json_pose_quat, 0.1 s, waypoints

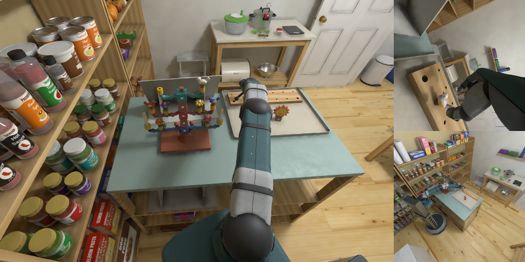R 740 -494 89, 10 -49 -87, 97 -14 19, 28, tips 15 17 125, 15 76 126, 6 43 74. Base. Head -23 49. Camera 12 142 776, 61 -26 -75, -39 -92 0
{"arm": {"position": [0.740, -0.494, 0.089], "rotation": [0.227, 0.747, 0.614, -0.120], "gripper": 0.028, "thumb": [0.015, 0.017, 0.125], "index": [0.015, 0.076, 0.126], "middle": [0.006, 0.043, 0.074]}, "base": [0.000, 0.000, 0.000], "head": [-0.399, 0.850]}

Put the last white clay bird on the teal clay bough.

{"arm": {"position": [0.740, -0.494, 0.087], "rotation": [0.227, 0.746, 0.614, -0.119], "index": [0.015, 0.077, 0.125]}, "base": [0.001, 0.000, 0.000]}
